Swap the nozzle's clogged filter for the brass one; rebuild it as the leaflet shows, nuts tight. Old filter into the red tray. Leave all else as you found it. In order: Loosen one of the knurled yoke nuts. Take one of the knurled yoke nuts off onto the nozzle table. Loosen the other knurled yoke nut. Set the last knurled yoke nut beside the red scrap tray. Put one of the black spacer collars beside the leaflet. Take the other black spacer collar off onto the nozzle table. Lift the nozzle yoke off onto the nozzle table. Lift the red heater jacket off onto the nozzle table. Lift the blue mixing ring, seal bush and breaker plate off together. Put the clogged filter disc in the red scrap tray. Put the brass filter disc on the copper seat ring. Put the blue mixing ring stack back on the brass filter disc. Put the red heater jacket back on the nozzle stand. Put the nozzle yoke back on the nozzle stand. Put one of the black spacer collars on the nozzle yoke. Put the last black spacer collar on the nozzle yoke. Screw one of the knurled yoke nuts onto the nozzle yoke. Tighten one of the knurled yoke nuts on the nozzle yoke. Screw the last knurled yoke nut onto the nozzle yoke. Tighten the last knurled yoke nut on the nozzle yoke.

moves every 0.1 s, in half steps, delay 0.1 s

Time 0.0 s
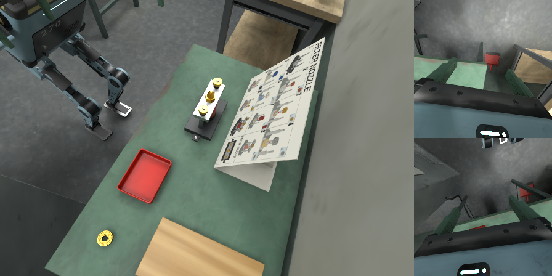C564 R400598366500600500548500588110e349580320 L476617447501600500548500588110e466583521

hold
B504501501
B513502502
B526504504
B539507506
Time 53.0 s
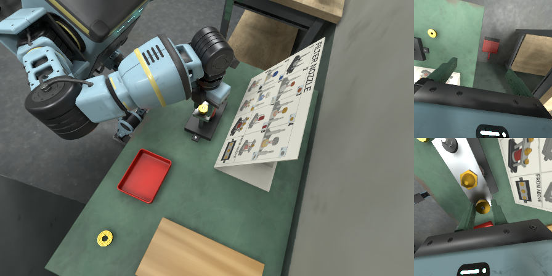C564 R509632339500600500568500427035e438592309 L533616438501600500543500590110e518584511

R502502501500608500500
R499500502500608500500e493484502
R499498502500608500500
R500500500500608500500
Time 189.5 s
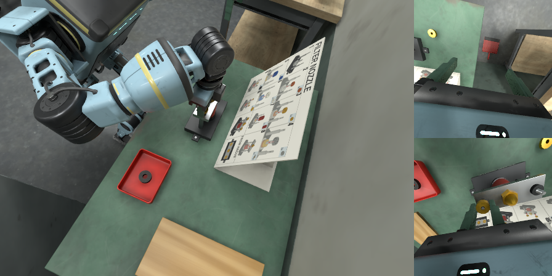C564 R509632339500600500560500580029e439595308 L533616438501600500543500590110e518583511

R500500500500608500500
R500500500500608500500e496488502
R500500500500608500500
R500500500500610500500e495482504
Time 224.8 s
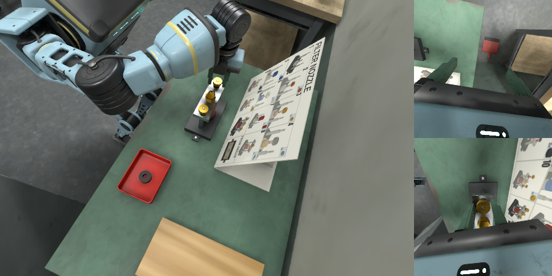C564 R519632366500600500600500502035e455593324 L533617438501600500543500590110e518584511

R500500500500392500500
R500500500498392499500
R500500500500392500500e501508498
R500500500500392500500
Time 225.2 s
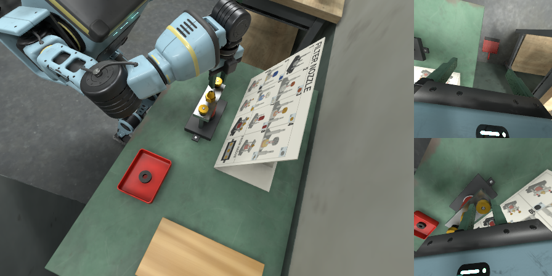C564 R519632366500600500559500581035e456596324 L533616438501600500543500590110e518583511

R500500500500392500500e497492500
R500502500500392500500e497490500
R500498500500396500500
R500500500500432500500
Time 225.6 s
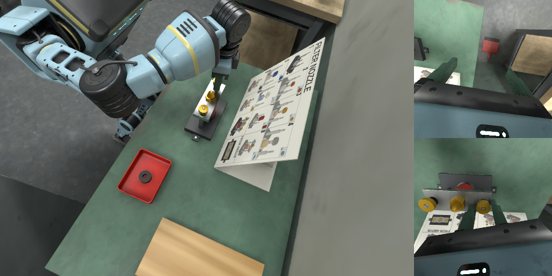C564 R519632366500600500493500600035e456596324 L533616438501600500543500590110e518583511

hold
R500500500500496500500
hold
hold
R500500500500546500488
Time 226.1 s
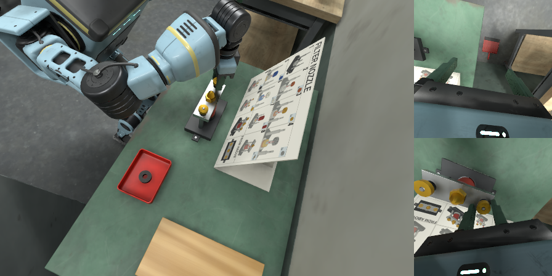C564 R519633366500600500482500598035e456596324 L533617438501600500543500590110e518583511

R500500500500592500500e496484502
R500500500500608500500
R500500497500608500500
R500500497500608500500
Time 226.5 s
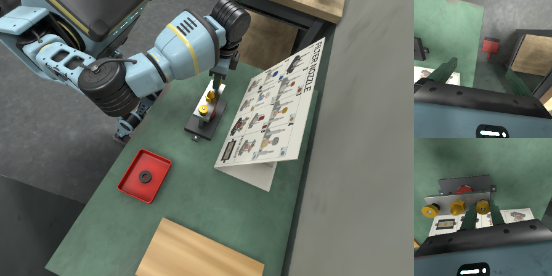C564 R519633366500600500553500585028e455594324 L533617438501600500543500590110e518583511

R500500497500608500492
R500500497500608500500e493480502
R500500497500608500500
R500500497500610500500
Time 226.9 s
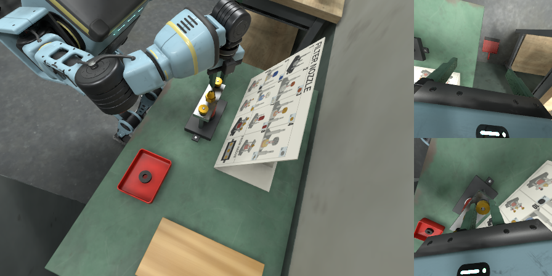C564 R519633366500600500596500529028e454590325 L533617438501600500543500590110e518584511

R500500497500610500500
R500500497500608500500
R500500497499608502500e494482505
R498500499500608503500
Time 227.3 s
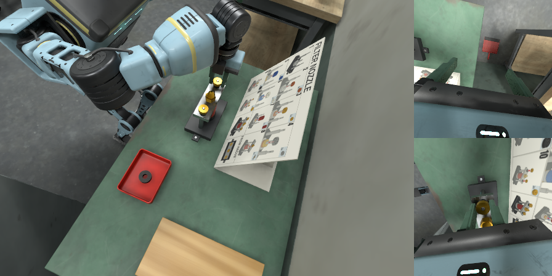C564 R520633366500600500586500450028e454587325 L533617438501600500543500590110e518584511

R498500499502608501500
R498500499500608500500
R498500499500608503500e494478508
R498500499500608503500
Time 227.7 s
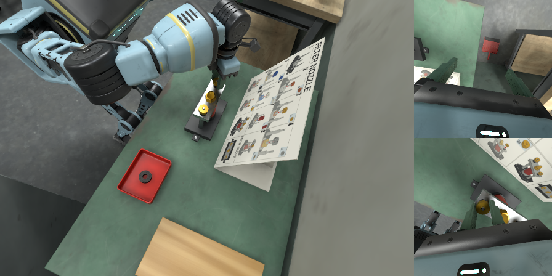C564 R520633366500600500523500403028e452584327 L533617438501600500543500590110e518584511

R498500499502610501500
R497500500502608501500
R497500500502608501500e496480509
R499500502502608501500
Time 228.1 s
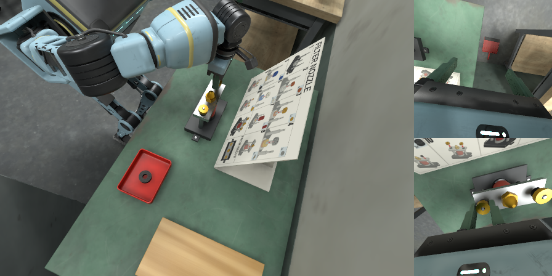C564 R520633366500600500444500417028e451580328 L533617438501600500543500590110e518584511

R499500502502608501500
R499500502502608501500e494474515
R499500502502608501500
R499502502502608501500
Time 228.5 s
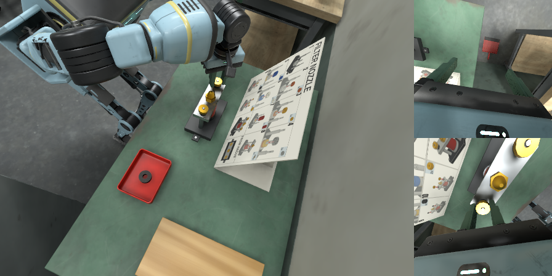C564 R520633366501600500400501495028e449574331 L533616438501600500543500590110e518583511

R499502502500608503500
R499502502500608503500
R499502502500600503500e493476522
R499502502500562503500
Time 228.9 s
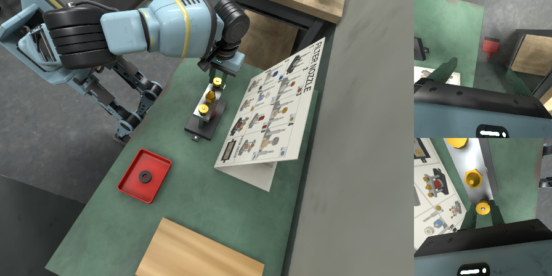C564 R519633366501600500427501568028e448569335 L533617438501600500543500590110e518584511

R499502502502522501500
hold
hold
R499502502500452500510e512536471
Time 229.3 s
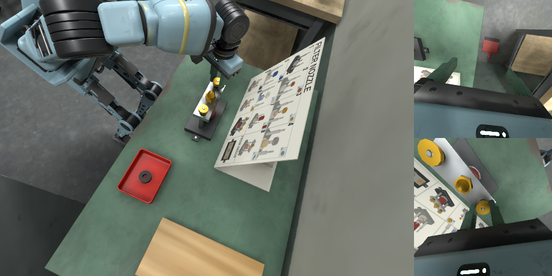C564 R519633366501600500434501575028e448569336 L533617438501600500543500590110e518584511

R499500502500406500507e517556458
R500500500500388500500e519560462
R501498498500388500500
R500500497500390500500
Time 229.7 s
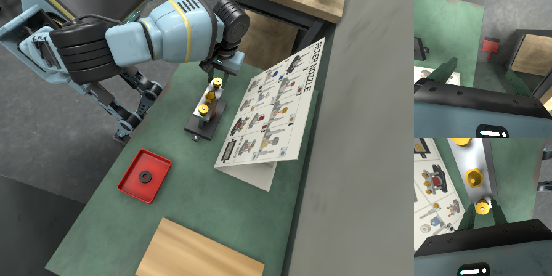C564 R519633366500600500400500508035e451580328 L533616438501600500543500590110e518583511

R501500498500390497500
R501500498500390497500
R500500500500390500500
R500500500499390502500
